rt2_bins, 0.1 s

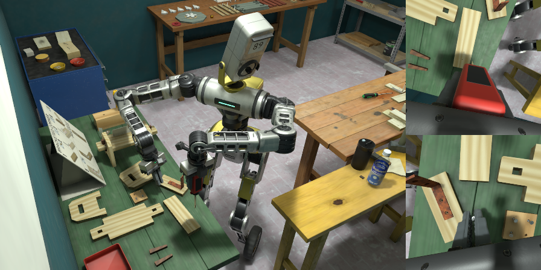R 411 -172 887, 7 30 -95, 98 -22 0, 6. L 482 40 1047, -4 -8 -100, -88 48 0, 42. Base. Camera 1275 452 1988, -70 -34 -63, -45 90 1

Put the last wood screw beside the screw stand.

0 140 115 128 128 128 118 245 128 128 128 128 128 128 181 128 128 128
